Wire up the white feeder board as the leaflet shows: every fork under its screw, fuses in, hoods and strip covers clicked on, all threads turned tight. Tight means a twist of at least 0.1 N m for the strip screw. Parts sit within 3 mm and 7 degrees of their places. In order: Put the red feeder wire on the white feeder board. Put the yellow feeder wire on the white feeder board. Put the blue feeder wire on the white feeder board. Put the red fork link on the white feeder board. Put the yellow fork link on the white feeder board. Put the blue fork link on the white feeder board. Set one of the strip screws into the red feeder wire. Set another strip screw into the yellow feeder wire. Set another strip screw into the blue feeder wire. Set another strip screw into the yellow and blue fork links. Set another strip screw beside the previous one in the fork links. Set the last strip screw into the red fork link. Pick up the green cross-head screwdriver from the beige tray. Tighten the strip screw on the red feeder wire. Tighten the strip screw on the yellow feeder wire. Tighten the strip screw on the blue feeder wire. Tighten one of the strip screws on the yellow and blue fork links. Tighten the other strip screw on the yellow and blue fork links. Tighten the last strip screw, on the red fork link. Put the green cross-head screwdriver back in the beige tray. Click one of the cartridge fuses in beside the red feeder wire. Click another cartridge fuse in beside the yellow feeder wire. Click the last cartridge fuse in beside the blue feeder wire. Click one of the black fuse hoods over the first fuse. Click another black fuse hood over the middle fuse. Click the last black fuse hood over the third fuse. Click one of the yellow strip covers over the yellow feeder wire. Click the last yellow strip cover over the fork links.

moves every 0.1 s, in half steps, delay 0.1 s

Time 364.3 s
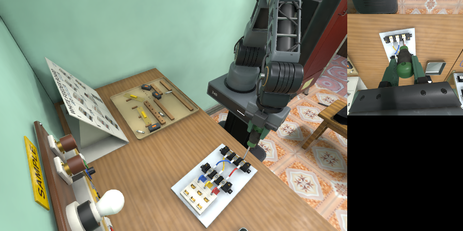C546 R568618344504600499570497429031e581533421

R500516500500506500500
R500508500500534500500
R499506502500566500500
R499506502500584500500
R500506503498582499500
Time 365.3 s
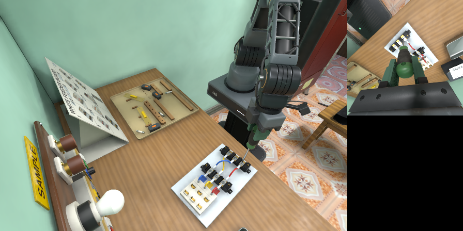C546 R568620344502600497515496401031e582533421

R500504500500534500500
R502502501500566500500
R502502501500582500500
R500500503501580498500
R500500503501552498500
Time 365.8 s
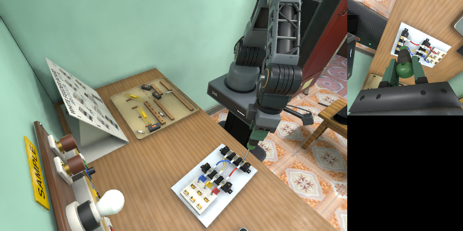C546 R568620344500600496469496405031e582533421

hold
hold
hold
R502500501501534498500
R502500501501570498500
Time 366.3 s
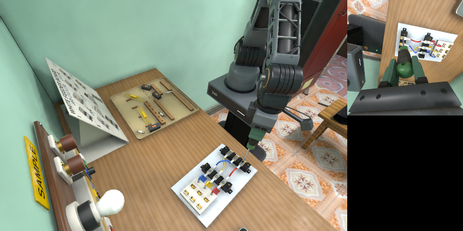C546 R568620345500600495452496412031e582532422

R502500501500584497500
R502502501500580497500
R503502500500550497500
R503500500500518497500
hold
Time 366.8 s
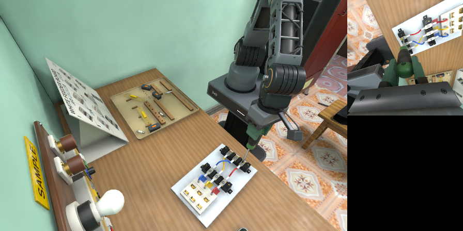C546 R568620345497600496411496454031e582532422

hold
R501500498500536497500
R503502500500570497500
R503502500500584497500
R502502501500578497500
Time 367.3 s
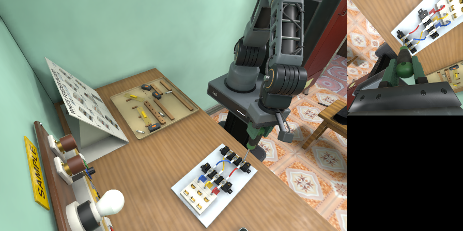C546 R569620345496600497401496486031e583533421

R502502501500550497500
R503500500500520497500
hold
hold
R500502500500534497500
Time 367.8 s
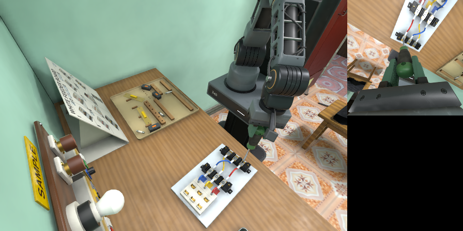C546 R569620345495600498401495516031e583533421

R501502498500570497500
R501502498498584499500
R501502498497580498500
R501500498497550498500
R501500498497520498500
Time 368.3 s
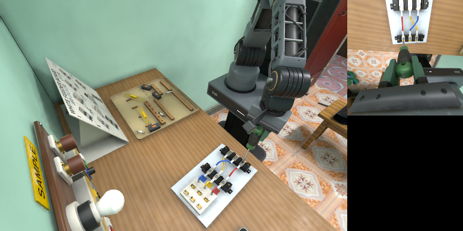C546 R569620345495600501427495568031e583533420

hold
hold
R501500496498534499500
R501500496497570498500
R501500498497584498500
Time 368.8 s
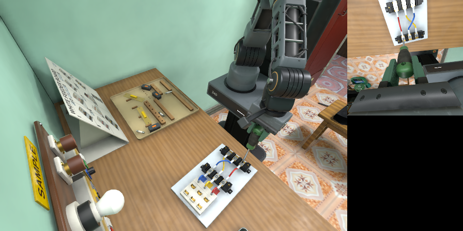C546 R569620344495600503442495582031e583533419

R501500498497580498500
R501500498497552498500
hold
R500500497497506500500
hold
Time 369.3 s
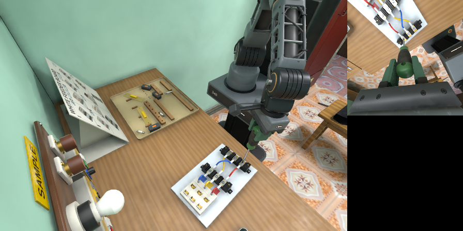C546 R569620345497600504483496599031e582534418

hold
R500486500496498499500
R500472500
R496452502
R487450508502504501500
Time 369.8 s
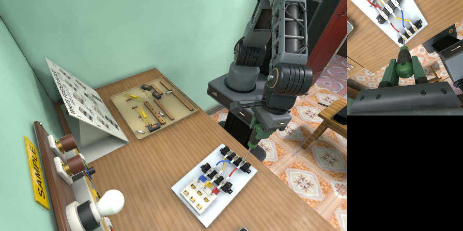C546 R569617344497600502483497599031e582533420

R466460522502506501500
R443474539500506500500
R421482551500512503500
R412486556500520507500
R410488559500526510500
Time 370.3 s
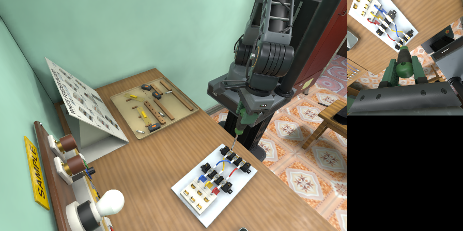C546 R555608353496600503491497600031e581531427

R408490561500528510500
R407492560501526508500
R408496561501526508500
R410496559501526508500
R408496561501528508500
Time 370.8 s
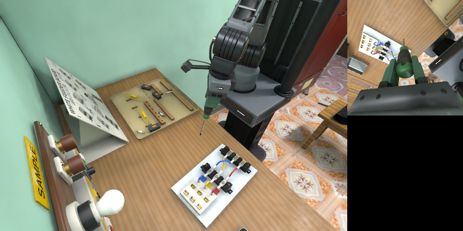C546 R531606368489599504515498599031e579529434

R407498560503528510500
R407500560503526510500
R407500560503526510500
R408502561503526510500
R408504561503526510500
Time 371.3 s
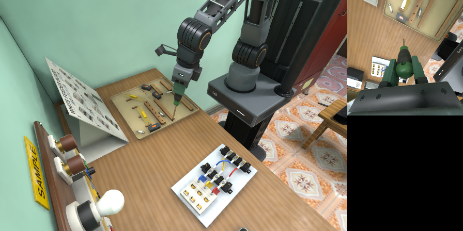C546 R507606384484598509539498592031e574530435

R408506561504526508500
R407508560504528508500
R410510559506528509500
R410512559506526509500
R408514561507526508500
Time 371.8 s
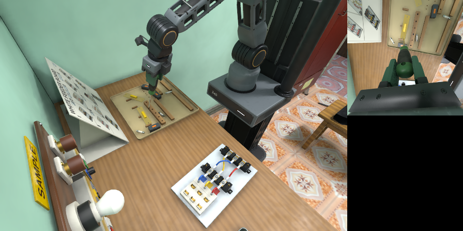C546 R483608399480597517560499580031e563533433

R408518561505526506500
R410522559505526506500
R411526558507526508500
R414532557507526508500
R418542555505522506500
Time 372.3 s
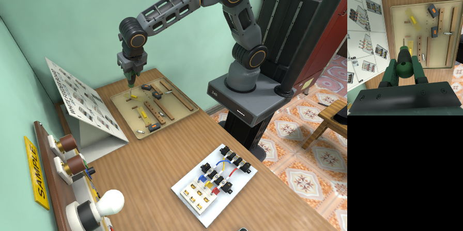C546 R459613415480594526577499563031e547541432

R425548549504514505500
R445552533503508502500
R468546519
R487528508
hold
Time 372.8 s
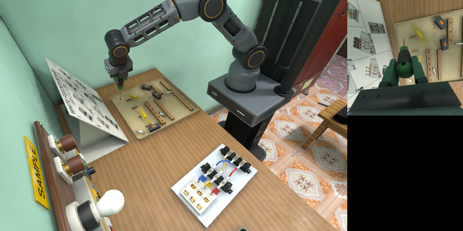C546 R445625424481593531583499555031e533552432

hold
hold
R498510499
R497522498
R497526498
R500522497499500502500
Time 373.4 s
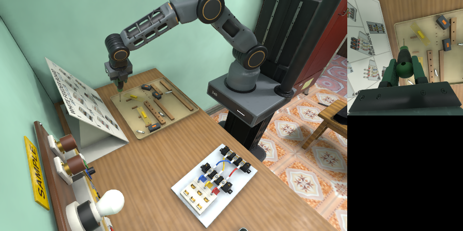C546 R444629424480593530583499556031e531554432

R501512498
R500504500
hold
hold
R512510481495500496508
R522518464490500493500
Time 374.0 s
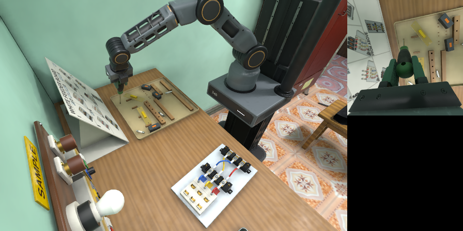C546 R444631424480593530583500556031e531554432

R531528453487500490500
R529532455486500489508
R530538457484500488500
R527538458484500491500
R526542459486500492500
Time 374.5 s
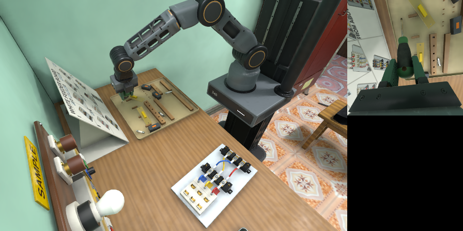C546 R452639412488597519583500556032e531555429

R525544461486500492500
R523546467484500491500
R521548469486500489500
R519550472487500490500
R516552472486500492500
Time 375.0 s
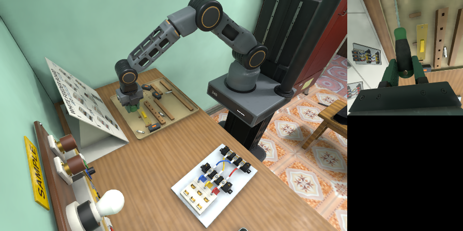C546 R458651403496600507583500556032e529558427

R514554478488500493500
R512554481492500494500
R508552486
R507546490
R505534494
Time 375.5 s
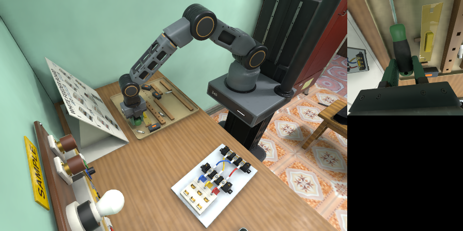C546 R461665398501600500583499555032e525565424

R504526495
R501518498
R500514500498500499508
R503508502498500499508
hold
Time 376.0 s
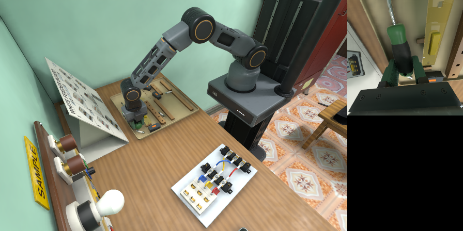C546 R461669397499600499583501556033e524567423

hold
hold
R503508502
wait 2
R503508502501500498510
R503508502501500498506
hold
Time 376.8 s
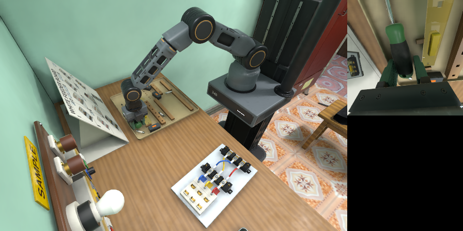C546 R462670397500600499583501556042e524567423

hold
hold
hold
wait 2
R500476500
R500454500500500500494
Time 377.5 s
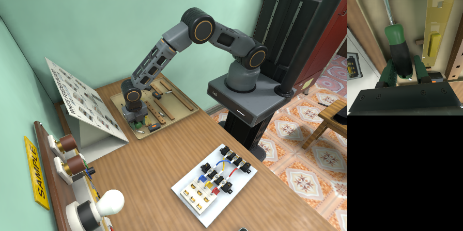C546 R462670397500600500583500556039e524567423

R502452497
R505466494501494498500
R507480488501480498500
R509488482500466500500
R513496477500454500494
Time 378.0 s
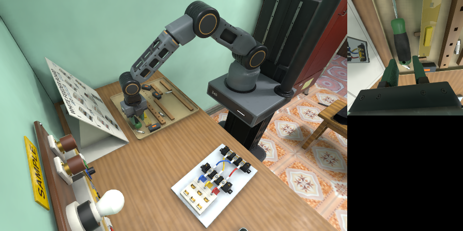C546 R463660396500600500579500561033e527562424

R515498474500446500500
R516500472500444500494
R515502471498446499500
R511506476500454500495
R509510482500466500500
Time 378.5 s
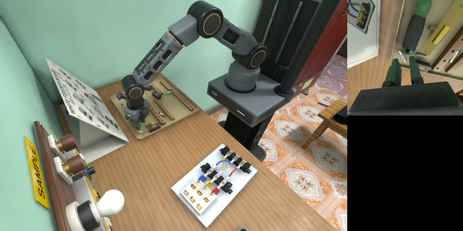C546 R467660389500600500543500590021e529561420

R506518489500482500500
R504526495
R501520498
hold
hold
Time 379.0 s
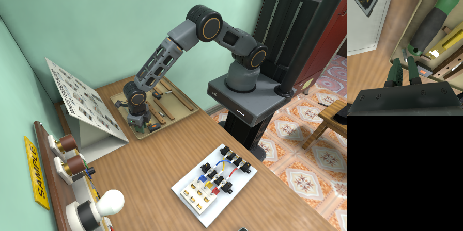C546 R468664386500600500528500596016e528564418

hold
R499514502500498500500
R498528503
R499534504500498500500
R500528503
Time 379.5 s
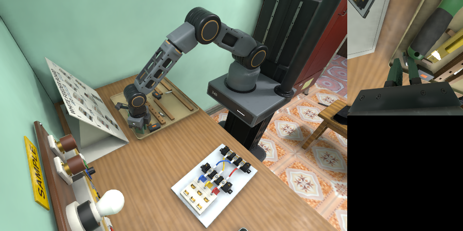C546 R468668387500600500527500596016e527565418

R502518501
hold
R500502500
R500502500501500498494
hold
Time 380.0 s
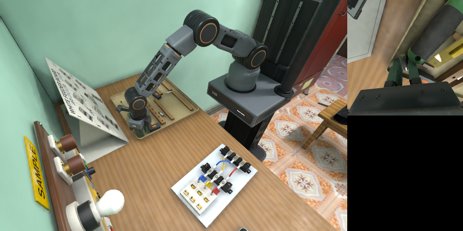C546 R468671387500600500527500596016e526567418

hold
hold
R500500500499500502497
hold
hold
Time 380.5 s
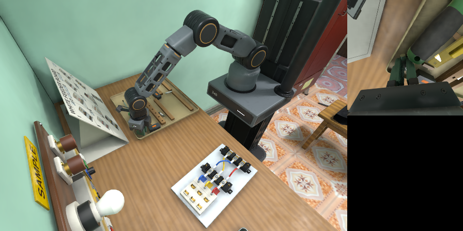C546 R468671387500600500527500596009e526567417

R500500500500500497497
hold
R500502500500500500500
hold
hold
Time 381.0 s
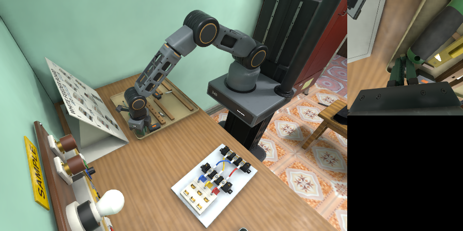C546 R468671387501600500527500596009e526568418

hold
R500478500
R501454498
R502438494
R508438486500498500500
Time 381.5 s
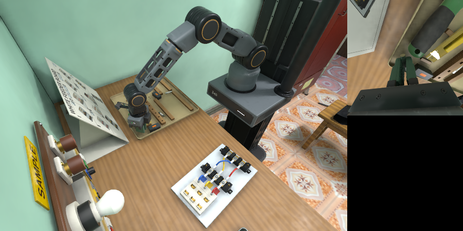C546 R468665387500600500527500596009e528565418

R525440464500492500500
R544448443500484500500
R554458428500474500500
R558468424500468500500
R562476419500468500500
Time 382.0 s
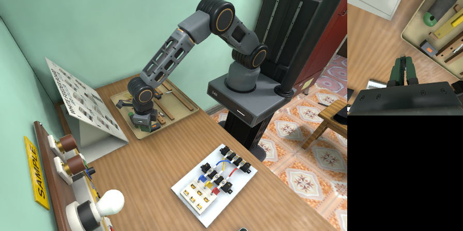C546 R478651374500600500513500599009e536556416

R563482417501468498500
R563488417501466498500
R563492417500466500500
R563494417498466499500
R564496416498466499500
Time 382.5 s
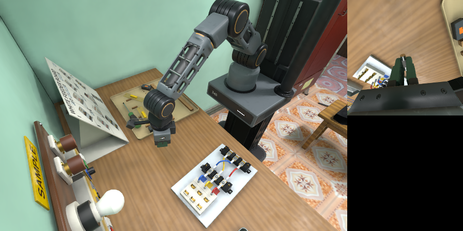C546 R495647352500600501482499598009e545555406

R563500414500468500500
R563502417500468500500
R563504417500466500500
R563506417498466499500
R563510417498468499500
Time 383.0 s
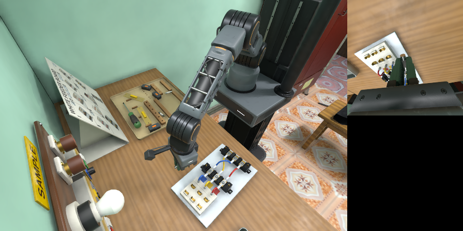C546 R512647330500600501453499588009e552560396

R563514417499468502500
R558518421499474502500
R553522430498480499500
R536528452
R519528475500496500500
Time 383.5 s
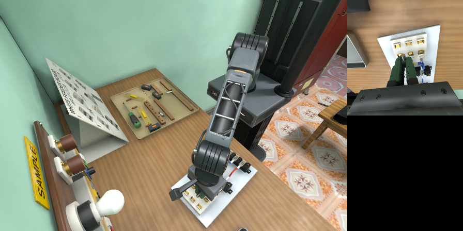C546 R527652310500600500434500575009e558571384

R506518489
hold
hold
hold
R499516502498502499500
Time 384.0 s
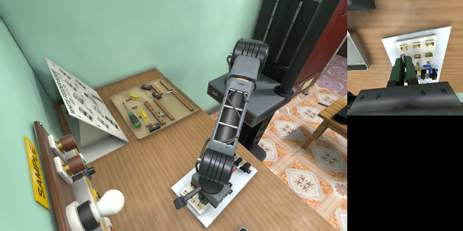C546 R529655308500600500433500574009e559575382

R499530504
R499534504
R500526500
R500516500
hold
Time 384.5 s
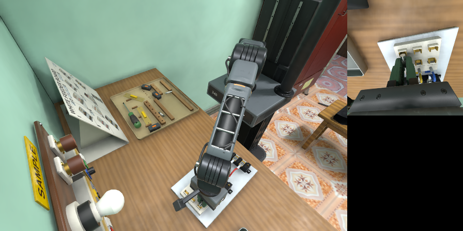C546 R529662309500600500434500575009e558578381

hold
R500498500500500500507
hold
hold
R500500500
hold
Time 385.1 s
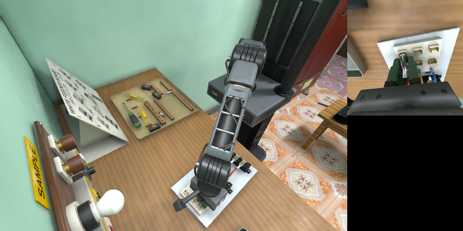C546 R529662309500600500434500575016e558578381

hold
R500492497
R500486493
R504488485
R506498482
R505506486
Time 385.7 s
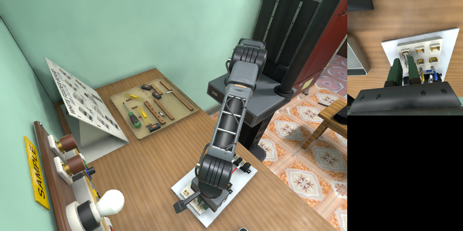C546 R529660307500600500434500575016e558579380

R502512494
R500516500
R500520500
R500524500
R500522500
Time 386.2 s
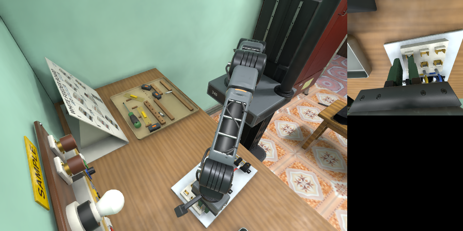C546 R529662305500600500434500575016e559582379

R500524500
hold
hold
R499498502
R498474503500500500505
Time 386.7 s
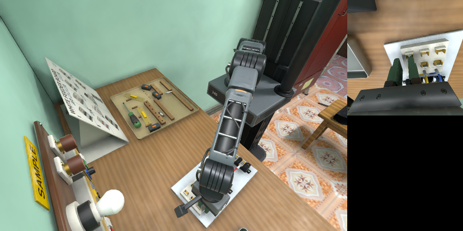C546 R529662305500600500434500575016e558583379

R497454510
R495444526
R488458556500500497500
R481470581504502495500
R477478600506504492500
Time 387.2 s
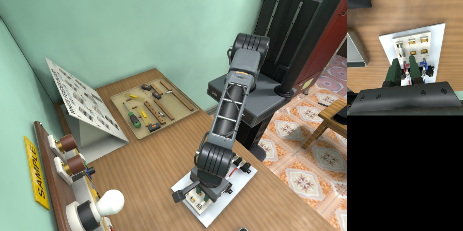C546 R527652314501600500434501575021e559571384

R476482605508506489500
R475484609512506487500
R476486610512506487500
R476490610512506487500
R476492610511506486500
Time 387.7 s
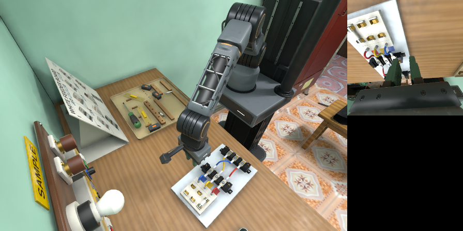C546 R521648341511599508438501578021e555555398

R475494609511506486500
R475496609510506487500
R475496609510506487500
R476496610511506486500
R475498609511506486500
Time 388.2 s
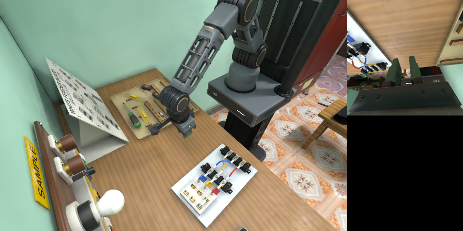C546 R514646370524596515443501582021e551548410

R475500609511506486500
R475502609511506486500
R475504609510506487500
R475504609510506487500
R475506612511504486500
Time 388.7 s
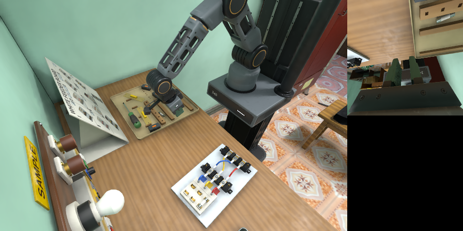C546 R508646399536591521448501585021e545546421

R475510609511504486500
R475512609509506484500
R475514609508506486500
R475516609508506486500
R475522606510506487500
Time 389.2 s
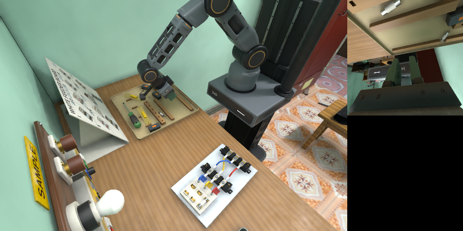C546 R501649427549584525452501588021e537548432

R474528603510506487500
R477536600507504488500
R477544593504502491500
R484548568504500495500
R490544540
